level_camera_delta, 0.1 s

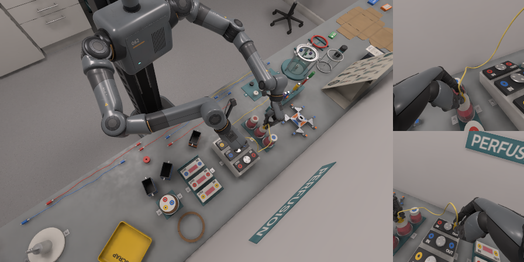R 223 742 281, 30 93 22, 61 -1 -79, 0, tips 16 44 121, 25 63 126, 6 46 120, -14 43 56. L 420 869 422, -31 91 -27, -61 3 79, 0, tips 17 -41 123, 25 -60 127, 6 -32 114, -14 -43 56. Base. Camera 1780, 5 92 40, 100 -6 0

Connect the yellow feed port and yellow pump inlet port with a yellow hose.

R502501499500500500501t510542470i497468485m500484489r500500500 L499518502502501500500t508458474i497545475m500504497r500500500 B500500500
